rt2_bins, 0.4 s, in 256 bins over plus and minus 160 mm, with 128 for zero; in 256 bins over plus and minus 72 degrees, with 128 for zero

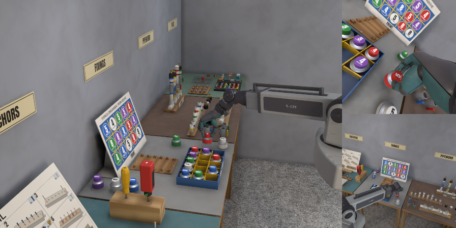R 601 -268 885, 0 0 -100, 100 -3 0, 25, tips 15 27 122, 23 67 123, 6 67 122, -8 29 68, -16 30 59. Base. Camera 428 1379 1639, 20 -91 -36, -98 -21 -1

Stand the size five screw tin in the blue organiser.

0 128 151 154 128 128 103 227 128 131 127 128 127 128 128 126 127 128 128 126 128 129 127 128 128 128
